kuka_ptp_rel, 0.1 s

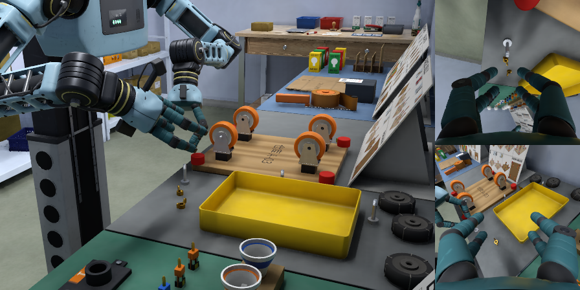R joints -24 46 28 116 101 -70 41, 422 -302 1050, 46 72 -53, 78 -61 -16, 74, tips 19 -46 131, 19 45 131, -19 45 131, -19 -45 131. L joints 47 18 -82 115 40 -72 -70, 329 -113 953, 16 -47 -86, 95 32 0, 30, tips 19 23 131, 19 -23 131, -19 -23 131, -19 23 131. Torso joints 802. Base. Camera 791 -1053 1316, -35 87 -34, 93 37 -1

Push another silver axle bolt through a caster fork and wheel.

R: GRIP(74.9)
L: PTP_REL {A1 -0.55, A2 -0.28, A3 -0.60, A4 -1.14, A5 -0.75, A6 1.02, A7 -0.24}
L: GRIP(28.9)
L: SET_thumb({thumb_x 0.0, thumb_y -2.6, thumb_z -0.4})
L: SET_index({index_x 0.0, index_y 3.5, index_z -0.9})
L: SET_middle({middle_x 0.0, middle_y 2.1, middle_z -0.5})
L: SET_ring({ring_x 0.0, ring_y -1.6, ring_z -0.5})
